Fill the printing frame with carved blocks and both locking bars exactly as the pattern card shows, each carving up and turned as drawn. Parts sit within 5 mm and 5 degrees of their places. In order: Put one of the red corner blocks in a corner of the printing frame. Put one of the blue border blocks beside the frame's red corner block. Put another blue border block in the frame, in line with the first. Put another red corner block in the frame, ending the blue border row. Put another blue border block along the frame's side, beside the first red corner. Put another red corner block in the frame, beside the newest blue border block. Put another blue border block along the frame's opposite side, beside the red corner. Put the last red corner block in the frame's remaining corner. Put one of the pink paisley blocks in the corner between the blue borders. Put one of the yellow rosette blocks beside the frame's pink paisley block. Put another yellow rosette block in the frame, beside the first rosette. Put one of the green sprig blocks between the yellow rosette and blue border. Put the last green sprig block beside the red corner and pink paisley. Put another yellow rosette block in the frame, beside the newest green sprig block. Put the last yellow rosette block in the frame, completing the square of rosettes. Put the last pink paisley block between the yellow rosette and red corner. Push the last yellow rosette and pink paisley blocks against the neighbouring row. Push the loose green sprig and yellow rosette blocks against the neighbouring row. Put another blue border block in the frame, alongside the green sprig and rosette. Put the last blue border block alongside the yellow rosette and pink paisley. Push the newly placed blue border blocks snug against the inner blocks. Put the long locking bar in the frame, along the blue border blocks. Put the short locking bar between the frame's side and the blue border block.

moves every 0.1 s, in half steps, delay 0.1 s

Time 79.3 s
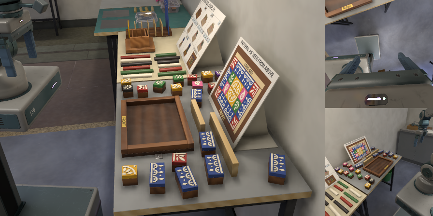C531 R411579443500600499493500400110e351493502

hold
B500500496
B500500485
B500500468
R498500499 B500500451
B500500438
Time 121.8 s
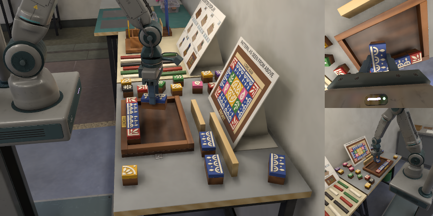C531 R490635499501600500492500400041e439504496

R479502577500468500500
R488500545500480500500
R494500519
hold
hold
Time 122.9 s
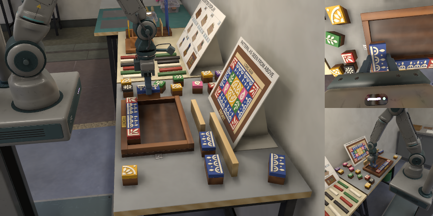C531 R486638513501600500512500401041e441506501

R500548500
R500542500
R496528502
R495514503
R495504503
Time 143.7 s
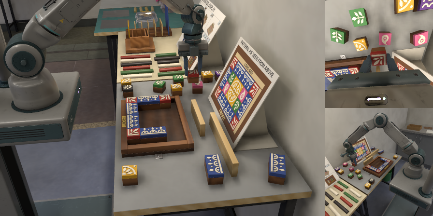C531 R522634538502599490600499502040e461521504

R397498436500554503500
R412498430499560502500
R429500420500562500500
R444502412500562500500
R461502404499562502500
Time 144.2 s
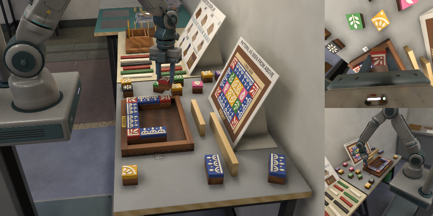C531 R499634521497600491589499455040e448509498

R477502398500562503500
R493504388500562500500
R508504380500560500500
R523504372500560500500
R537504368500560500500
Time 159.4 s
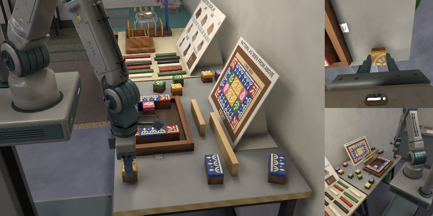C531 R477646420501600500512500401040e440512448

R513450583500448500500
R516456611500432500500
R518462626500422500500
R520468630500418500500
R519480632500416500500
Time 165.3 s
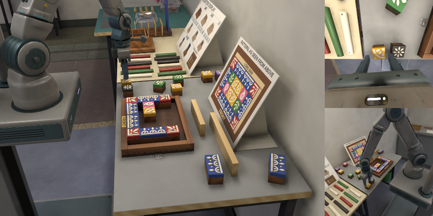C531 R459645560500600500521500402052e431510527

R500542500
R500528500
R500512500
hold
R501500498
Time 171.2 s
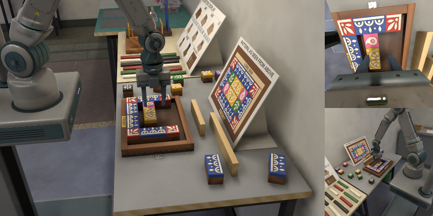C531 R494640499500600500599500512052e448508480

R539500623e530522570
R539500623
R539500623
R541500622
R542500623
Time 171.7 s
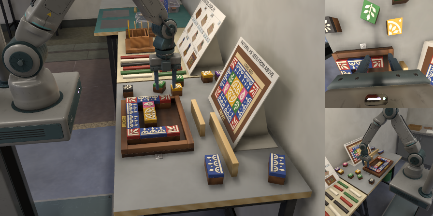C531 R504640531500600500599500512052e456515497

R541502625
R539504623
R537506611501498498500
R533508597
R522506569
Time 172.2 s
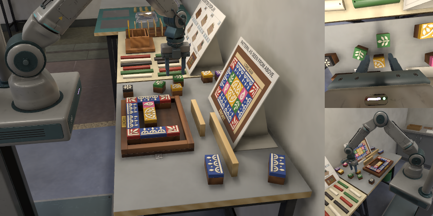C531 R514641560500600500599500513052e463527513

R512504542
R505502515
R503500503500500500500
hold
R500500500
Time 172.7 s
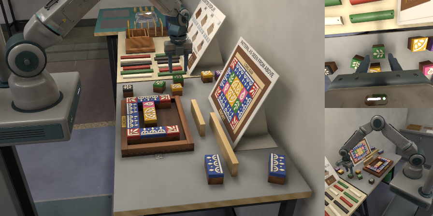C531 R515642565500600500599500513052e464530516

R498504499
R500520500
R500536500
R500546500
R500542500
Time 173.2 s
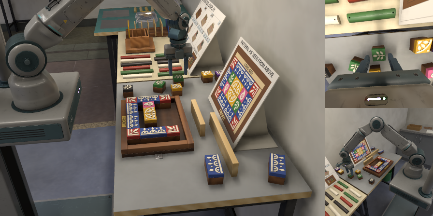C531 R515648566500600500599500513052e466533518

R498528499
R500512500
hold
hold
R500500500500500500460
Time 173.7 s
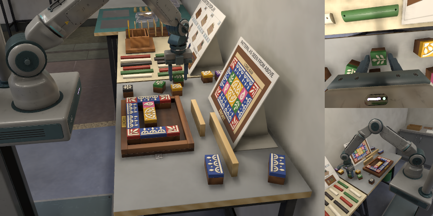C531 R515652565500600500599500513052e467535519

R500500500500500500460
R500500500500500500460
R500500500500500500490
R500500500500500500490
R500500500500500500490
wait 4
R500480497
R498460493
R494442476
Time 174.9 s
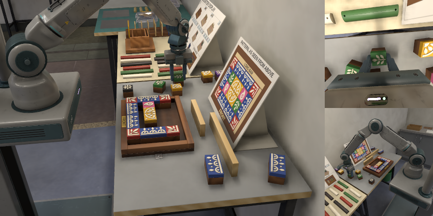C531 R515649565500600500599500513040e466533517

R487436454
R480440422
R471450399
R468468383
R467482379
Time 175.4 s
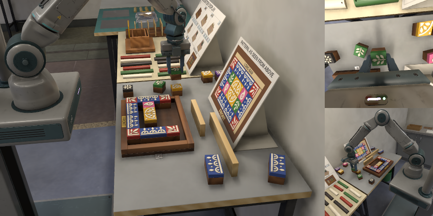C531 R511635548501600501599499513040e457518503

R465492375
R465496375
R465498375
R466500376
R466502376500502500500
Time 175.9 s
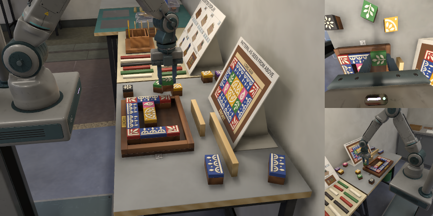C531 R502634516501600501599499513040e449509487

R466504376
R465506378
R467504379
R467504388
R472504400
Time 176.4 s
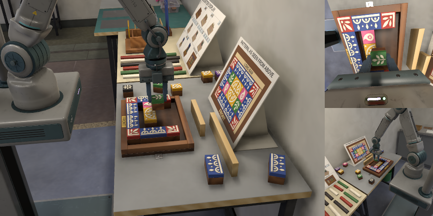C531 R493635485501600501599499512040e441505473

R480504431
R488502458
R496500483
hold
R500500500
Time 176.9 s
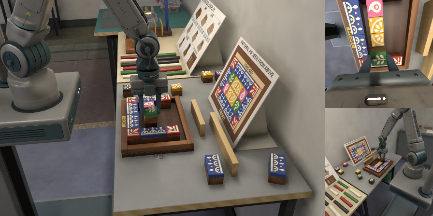C531 R490636472501600500599499512040e439505468

hold
hold
R500508500
R500520500
R500536500
R500546500
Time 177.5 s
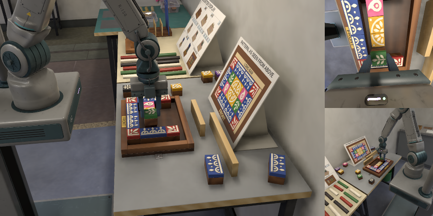C531 R490640472501600500599499512040e442506468

R500550500
R500546500
R500530503
R500512500498502499515
R500502500498500499505
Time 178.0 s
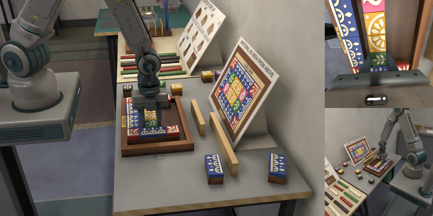C531 R490649472501600500599499511051e450511468

R500502500500500500500
hold
hold
hold
R500486500
R500474500
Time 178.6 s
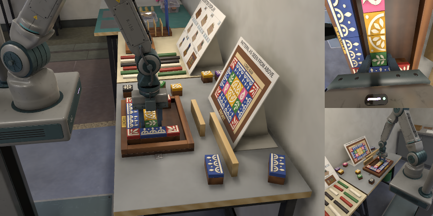C531 R490649472501600500599499511045e449511468

R500462503500502500500
R499458510500506500500
R501468530500520500500
R504484554500538500507
R508496583500560500500
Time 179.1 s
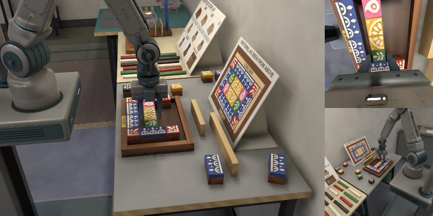C531 R490640476501600500600499502045e444506472

R508498604500576500500
R508498617500584500500
R508500620500586500500
R509502621502588501500
R508500620502588501500
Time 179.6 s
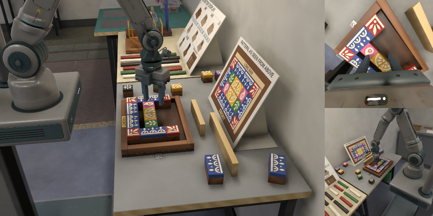C531 R492640503501600500579499438052e446507494

R508498620500588500500
R508500620500588500500
R509502621500588500500
R509504618501586498500
R507506609501580498500
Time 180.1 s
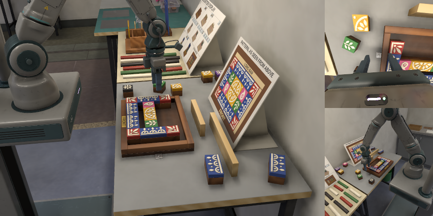C531 R494640534500600500512500401052e444512517

R506508595500570500500e485528576
R507506566500550500500e489524556
R505504541500530500500e493514533
R501502517501514498500e498506511
Re499502504
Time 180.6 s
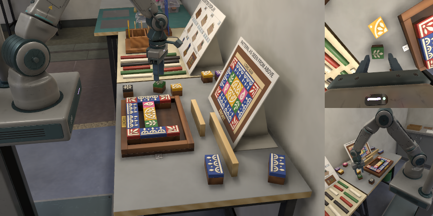C531 R495642553501600500467500406052e441517529

hold
hold
R500518497
R501538498
R501548498
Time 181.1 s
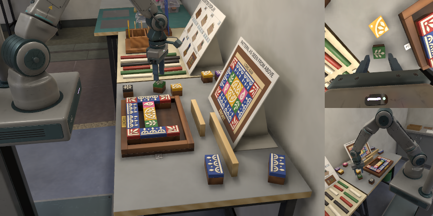C531 R495644553501600500466500406052e443519530

R500542500
R500526500
R500512500
R500502500
hold
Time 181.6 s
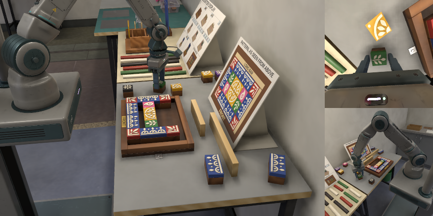C531 R495652553501600500466500406052e446523532

R500500500
R500500500502500501460
R500500500502500501460
R501500498500500500460
R500500500500500500490
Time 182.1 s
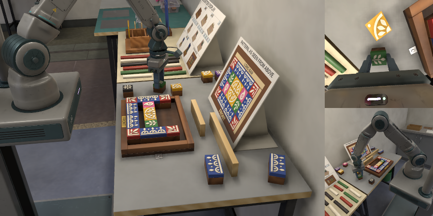C531 R495652553500600501466501406040e446523531

R500500500500500500490
R500500500500500500490
hold
hold
hold
hold
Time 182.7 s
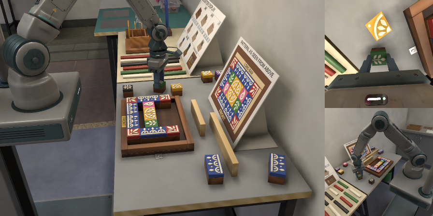C531 R495652553501600500466501406040e446523532

R500486497
R501472496500496500500
R502462486500482500500
R502460473500466500500
R505462454500446500500
R507464440500428500500
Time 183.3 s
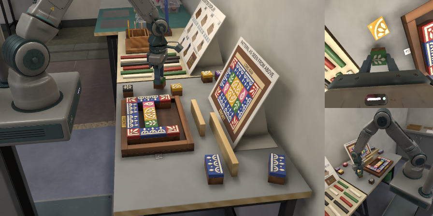C531 R496644549501600501482501402040e444516524

R509468428499416502500
R510468427500412500500
R508472426500412500500
R508476426500410500500
R508484426499410502500
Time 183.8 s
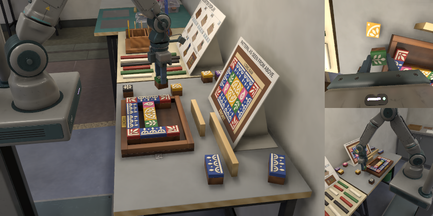C531 R498636531501600501554500416040e446510506

R510490427500410500500
R508496426500410500500
R507502427500412500500
R508504433500418500500
R507506443500428500500
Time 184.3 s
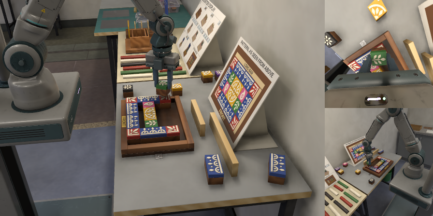C531 R500635512500600500598500479040e448508490

R504504459498448499500
R502502476498470499500
R503500490500486500500
hold
R500500500
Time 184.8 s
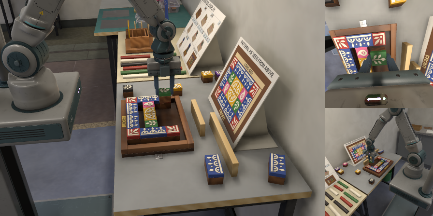C531 R501636504500600500599500512040e449509485

hold
hold
R501508498
R500520497
R501536498
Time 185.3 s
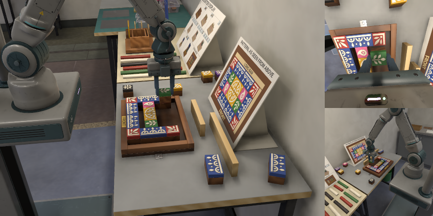C531 R501637504500600500599500512040e450510485

R500548500
R500548500
R499542502
R499526502
R500514503
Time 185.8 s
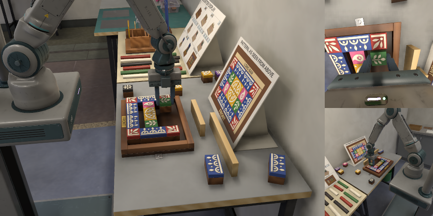C531 R501648504500600500599500512040e457515486

hold
R499502502500500500515
R499502502500500500505
hold
R500500500
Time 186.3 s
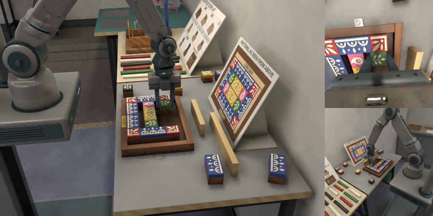C531 R501649505500600500599500512042e457516487

hold
hold
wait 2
R500488500
R500474500
R500462503
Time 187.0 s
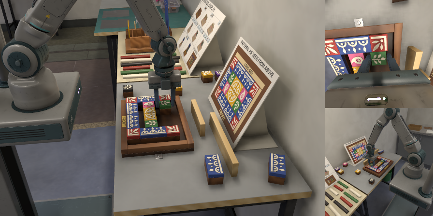C531 R501646505500600500599500512045e456514486

R502458507
R509468526500498500500
R515484547500498500507
R521496576500496500500
R529500596500496500500e518520555
